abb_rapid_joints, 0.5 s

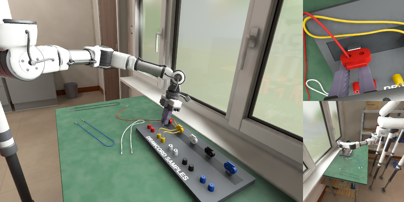R joints -40 87 102 81 -99 -89 -39, 766 -4 46, -26 0 -96, -2 -100 0, 15. Torso joints 658. Base. Camera 323 -627 452, 47 80 -37, 87 -49 3
MoveAbsJ [-39.5,87.3,102.2,80.8,-99.2,-89.2,-39.5], vmax, fine, tool0;
g_MoveTo 15.0;
Set_torso [658.3];
Set_base [0.0,0.0,0.0];

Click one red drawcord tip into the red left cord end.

MoveAbsJ [-39.5,87.3,102.1,80.6,-99.2,-89.3,-39.3], vmax, fine, tool0;
g_MoveTo 0.0;
